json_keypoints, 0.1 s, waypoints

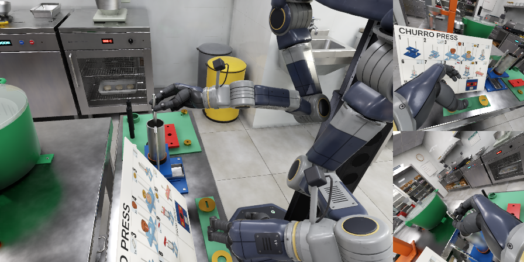R 519 -38 284, 91 30 -29, 32 -95 2, 4, tips 15 36 125, 24 55 126, 7 55 125, -10 43 56, -22 41 51. L 386 287 191, 7 -74 -67, -100 -9 0, 59, tips 15 -9 124, 23 -84 125, 6 -84 125, -10 -41 66, -21 -39 60. Base. Camera 532 580 643, -17 -79 -59, -98 18 4
{"right": {"points": [409.7, -73.9, 318.6, 515.1, -27.1, 283.6, 522.7, -49.8, 284.1], "thumb": [15.3, 36.1, 124.6], "index": [24.2, 54.9, 125.9], "middle": [7.2, 55.3, 125.0], "ring": [-10.0, 43.3, 55.8], "little": [-21.6, 41.5, 51.2]}, "left": {"points": [378.1, 376.0, 271.4, 346.9, 283.2, 191.4, 426.0, 290.7, 191.3], "thumb": [14.6, -9.3, 124.3], "index": [23.3, -83.8, 125.1], "middle": [6.2, -83.7, 125.3], "ring": [-9.9, -40.6, 65.6], "little": [-21.5, -38.6, 59.5]}, "base": [0.0, 0.0, 0.000]}

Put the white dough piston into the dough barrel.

{"right": {"points": [409.1, -74.2, 308.9, 515.1, -29.2, 273.6, 521.4, -48.2, 274.0], "thumb": [17.3, 56.4, 116.7], "index": [21.7, 43.7, 121.1], "middle": [6.1, 47.6, 121.4], "ring": [-10.1, 43.6, 55.6], "little": [-21.2, 41.4, 51.3]}, "left": {"points": [378.3, 375.1, 271.7, 347.2, 282.5, 191.6, 426.0, 290.0, 191.5], "thumb": [14.7, -8.5, 124.3], "index": [24.2, -82.9, 125.2], "middle": [6.2, -84.0, 125.5], "ring": [-9.9, -40.7, 65.1], "little": [-21.3, -38.6, 59.6]}, "base": [-0.2, 0.3, 0.000]}
